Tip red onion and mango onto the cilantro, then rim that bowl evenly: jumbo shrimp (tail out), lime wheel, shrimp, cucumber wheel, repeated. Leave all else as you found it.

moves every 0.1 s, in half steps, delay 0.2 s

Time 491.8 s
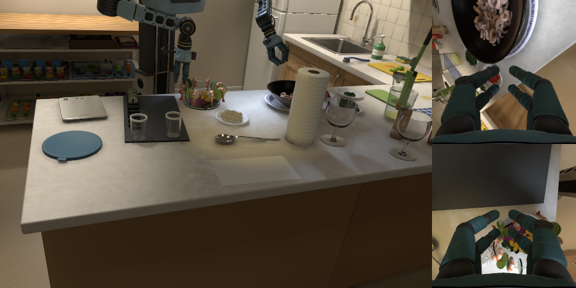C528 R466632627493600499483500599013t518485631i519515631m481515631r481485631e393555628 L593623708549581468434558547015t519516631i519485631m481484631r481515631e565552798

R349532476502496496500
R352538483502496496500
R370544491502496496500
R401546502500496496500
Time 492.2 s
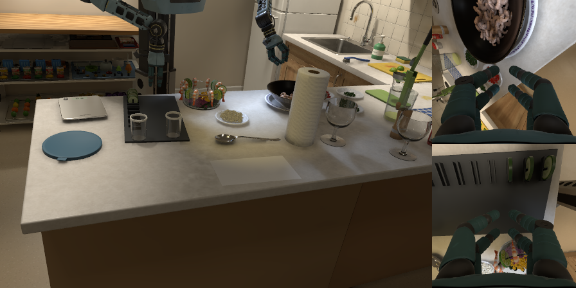C528 R441636622497600499480500598013t518485631i519515631m481515631r481485631e374545638 L593623708549581468434558547015t519516631i519485631m481484631r481515631e565553798

R436540508500496496500
R464528509
R484514505
hold
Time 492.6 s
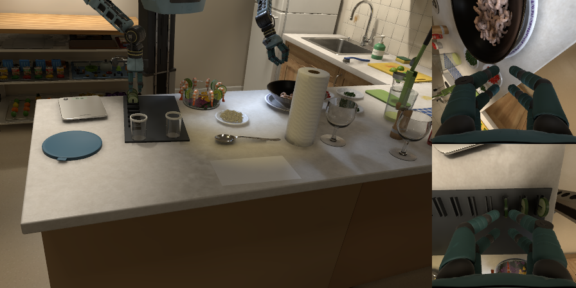C528 R425644622500600500478500598013t518485631i519515631m481515631r481485631e369540642 L593623708549581468434558547015t519516631i519485631m481484631r481515631e566553798

hold
hold
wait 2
R501500503
R503500504
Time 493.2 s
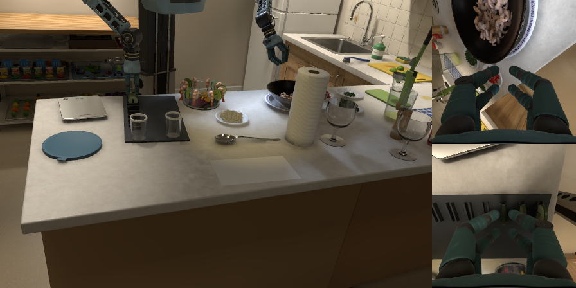C528 R423645622500600500478500597013t518485631i519515631m481515631r481485631e369540643 L593623708549581468434558547015t519516631i519485631m481484631r481515631e566553798

hold
hold
hold
hold
R499516502
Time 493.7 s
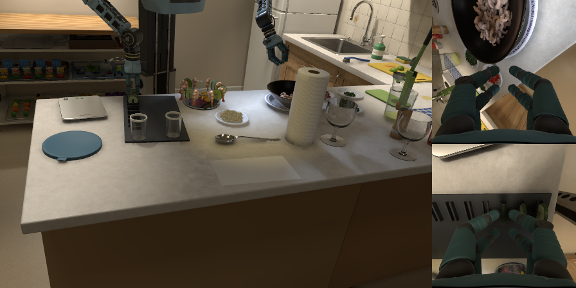C528 R424645622500600500478500597013t518485631i519515631m481515631r481485631e369541642 L593623708549581468434558547015t519516631i519485631m481484631r481515631e566553798

R502534501
R502546501
R500544500
R499530502
hold
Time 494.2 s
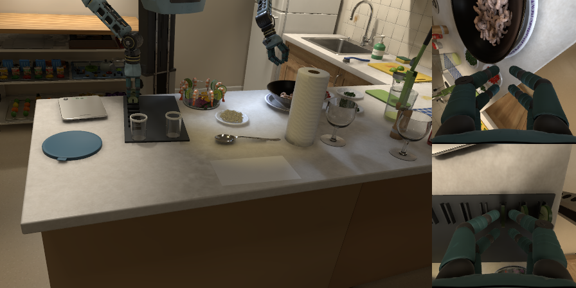C528 R424651622500600500478500597013t518485631i519515631m481515631r481485631e372544640 L593623708549581468434558547015t519516631i519485631m481484631r481515631e566553798

hold
hold
hold
hold
